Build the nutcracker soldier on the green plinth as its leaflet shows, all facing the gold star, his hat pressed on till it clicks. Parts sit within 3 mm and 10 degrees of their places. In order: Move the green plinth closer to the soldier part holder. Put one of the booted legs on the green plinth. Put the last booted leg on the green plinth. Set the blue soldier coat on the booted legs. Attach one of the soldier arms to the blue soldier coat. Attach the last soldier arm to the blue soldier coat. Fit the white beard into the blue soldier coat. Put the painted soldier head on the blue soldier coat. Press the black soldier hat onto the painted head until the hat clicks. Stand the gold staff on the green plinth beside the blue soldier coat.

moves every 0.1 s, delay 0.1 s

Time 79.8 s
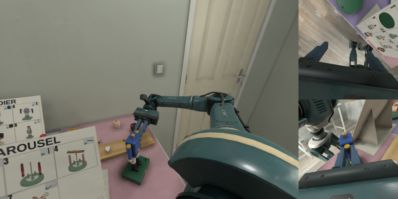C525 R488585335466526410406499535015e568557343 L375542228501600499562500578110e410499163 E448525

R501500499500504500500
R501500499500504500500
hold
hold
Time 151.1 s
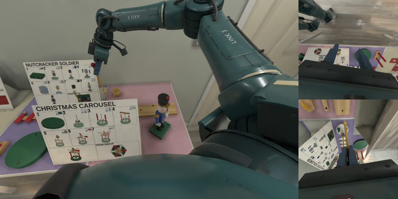C547 R442572355456589486531501405007e537518336 L395566233500600501401500511055e386526159 E466547

R531457500501501494500
R536459501501502494500
R539463501501502494500
R542466501501502495500
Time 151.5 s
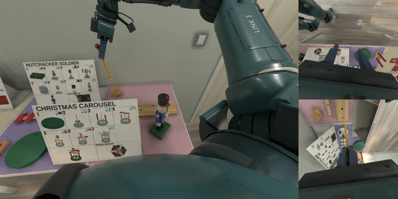C547 R456554355463592489529500404007e547509333 L395566233500600501401500511055e386526159 E466547

R545470500500501495500
R547473500500501495500
R549477499501501496500
R550481498501502497500
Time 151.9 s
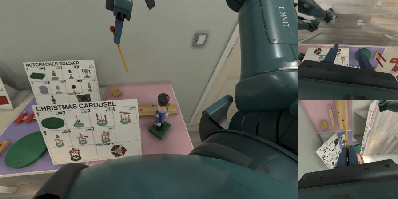C547 R475541355469595491527500404007e561505329 L395566233500600501401500511055e386526159 E466547

R552486496500502497500
R553491495e540505487
R552498493500501499500e542511486
R552505491500501499500
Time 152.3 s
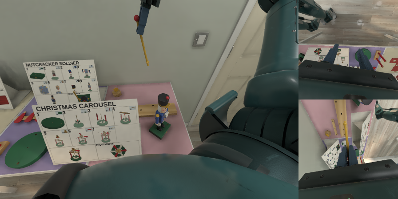C547 R497536354471595492524500403007e579508324 L395566233500600501401500511055e386527159 E466547

R549516488500502499500
R545525486500502500500
R537533484500501502500
R530539483499501502500
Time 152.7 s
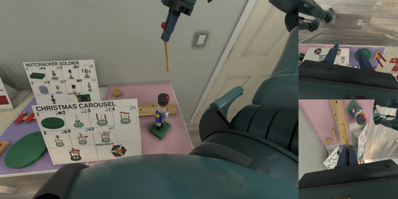C547 R517543348470595494522501402007e596523318 L395566233500600501401500511055e386526159 E466547

R524545483499502502500
R518547484499502503500
R512548484499501504500
R508550485499501505500
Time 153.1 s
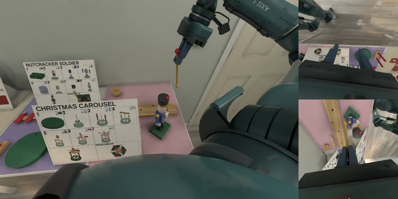C547 R527563342466594494519501402007e607543310 L395566233500600501401500511055e386526159 E466547

R505551487499502505500
R504551488499502505500
R502551489499502506500
R500551491499502506500e511514474
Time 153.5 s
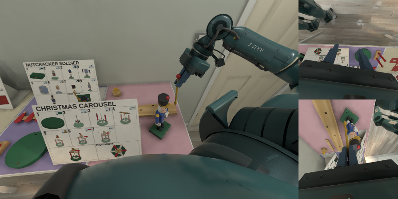C547 R529585336459591493517500401007e613556299 L395566233500600501401500511055e386526159 E466547

R500549493499502506500e509502479
R500546495499501505500e508492486
R500539497499501504500e504487495
R500530499e502486501
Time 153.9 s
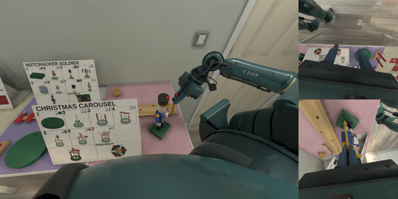C547 R529605333451587493515500401007e616554293 L395566233500600501401500511055e386526159 E466547

R500517500
hold
hold
hold
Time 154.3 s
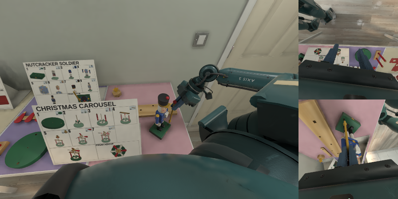C547 R529612333450587493514500401007e616552294 L395566233500600501401500511055e386526159 E466547

R500501500
R499504500
R498505500501500500500
R498505500
R498505499501500499500
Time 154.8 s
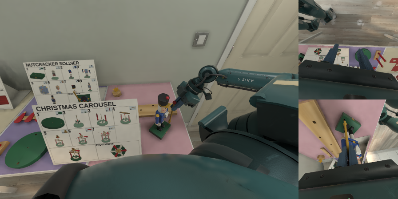C547 R528613333450587493514501401007e616552294 L395566233500600501401500511055e386526159 E466547

R498506500
R498505500
R498505500
R499506499e498494505
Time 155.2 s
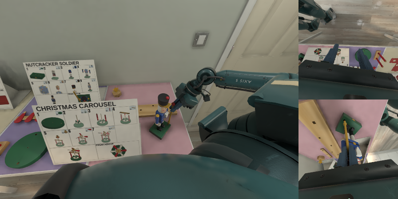C547 R527615333451587494514501401007e615551296 L395566233500600501401500511055e386526159 E466547

R499506499501500499500
R499506500
R499505501
R500505500
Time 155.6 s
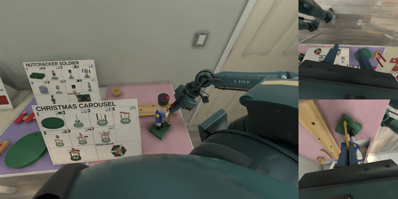C547 R527618333452588495514502401007e615549298 L395566233500600501401500511055e386526159 E466547

R500506500
R500506500
R500506500
R500506500
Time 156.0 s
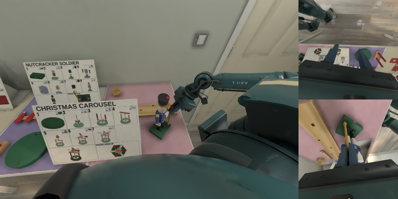C547 R527620333452587495514502401007e614549299 L395566233500600501401500511055e386526159 E466547

R500506500
R501505500
hold
hold
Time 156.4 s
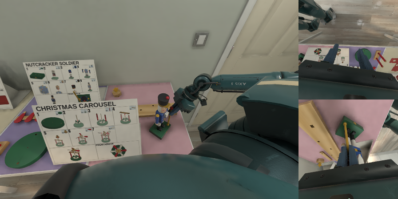C547 R527622333452587495514502401007e614549299 L395566233500600501401500511055e386526159 E466547

R500502500500500500515
R500502500500500500510
hold
hold
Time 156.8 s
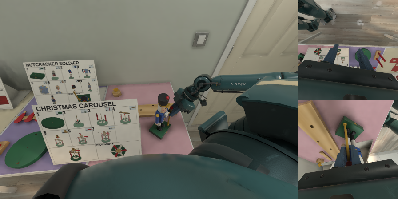C547 R527623333451587495514502401017e614549299 L395566233500600501401500511055e386526159 E466547

hold
hold
R506489500
R513480499
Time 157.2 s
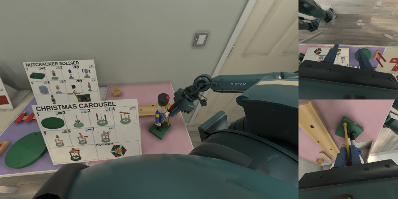C547 R528621333452587495514502401017e615549298 L395566233500600500401500511055e386526159 E466547

R518482493500500501500
R520490484501500502500
R524498474
R527504468
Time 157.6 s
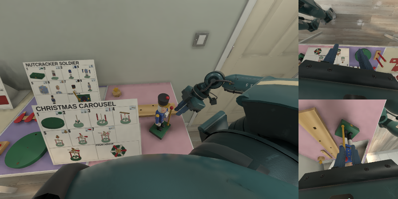C547 R537616327450586496514503401017e620551282 L395566233500600500401500511055e386526159 E466547

R524506470
R519506476499500498500
R511504486
hold
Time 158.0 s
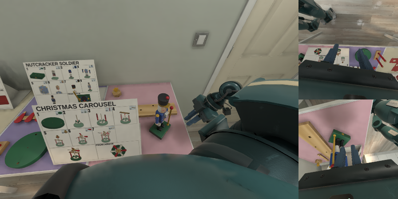C547 R545618317451587495514502401017e623549268 L395566233500600501401500511055e386526159 E466547

hold
R500500500
R500500500500500500540
R500500500500500500540
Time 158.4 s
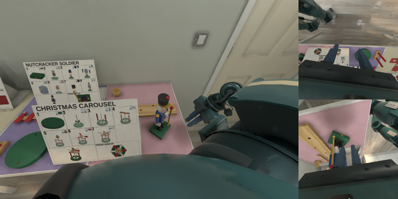C547 R545619317451587495514502401023e623549268 L395566233500600501401500511055e386526159 E466547

R500500500500500500540
R500500500500500500534
hold
hold
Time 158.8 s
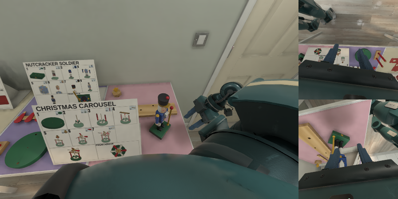C547 R545619317451587495514502401059e623549268 L395566233500600501401500511055e386526159 E466547

hold
hold
hold
hold
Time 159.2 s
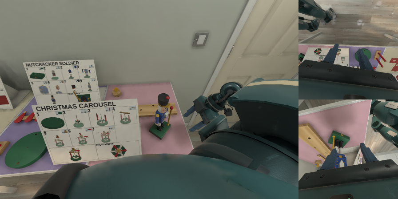C547 R545619317451587495514502401066e623549268 L395566233500600501401500511055e386526159 E466547

hold
hold
hold
hold
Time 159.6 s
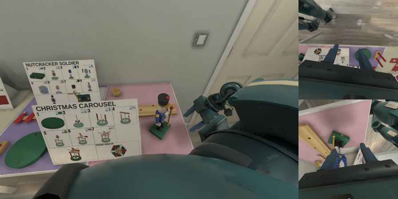C547 R545619317451587495514502401066e623549268 L395566233500600501401500511055e386526159 E466547

hold
hold
hold
hold
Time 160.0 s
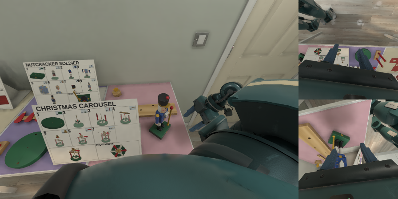C547 R545619317451587495514502401066e623549268 L395566233500600501401500511055e386526159 E466547

done
